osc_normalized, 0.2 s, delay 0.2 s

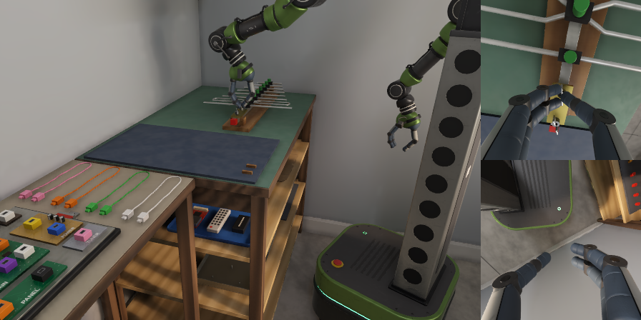R 103 -221 673, 12 0 -99, 99 0 12, 30, tips 0 -24 146, 12 23 147, -12 23 147. L 542 275 879, 1 0 -100, -88 -47 -1, 0, tips 0 8 145, 12 -8 146, -12 -6 146. Base. Camera -302 1271 1260, 59 -69 -42, -76 -65 0

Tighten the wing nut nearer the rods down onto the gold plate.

[0.000, 0.000, 0.000, 0.000, 0.000, 0.000, 0.52, 0.000, 0.000, 0.000, 0.000, 0.000, 0.000, 0.000, 0.000, 0.000, -0.002, -0.005, -0.001, -0.004, 0.011, -0.641, 1.00, 0.000, 0.000, 0.000, 0.000, 0.000, 0.000, 0.000, 0.000, 0.000, 0.000, 0.000, 0.000]
